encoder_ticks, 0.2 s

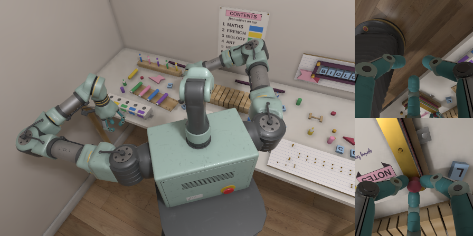R joints 97 22 -116 99 -109 78 -127, 488 -93 72, 0 0 -100, 100 0 0, 18, tips 0 -17 147, 16 10 146, -13 8 146. L joints 83 64 -68 129 -130 131 49, 369 303 215, 0 -1 -100, 85 52 0, 29, tips 0 23 147, 19 -11 147, -20 -11 147. Torso joints 367. Base. Camera -321 78 996, 64 -5 -77, -21 -97 -10
3155,2303,727,3177,808,2936,599,18,0,-17,147,16,10,146,-13,8,146,2995,2780,1276,3515,572,3538,2602,29,0,23,147,19,-11,147,-20,-11,147,367,0,0,2048

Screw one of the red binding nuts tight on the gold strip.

3147,2306,741,3175,798,2952,740,3,0,-12,144,10,6,144,-9,5,144,2995,2780,1276,3514,573,3539,2602,30,0,23,147,20,-11,147,-20,-12,147,367,0,0,2048
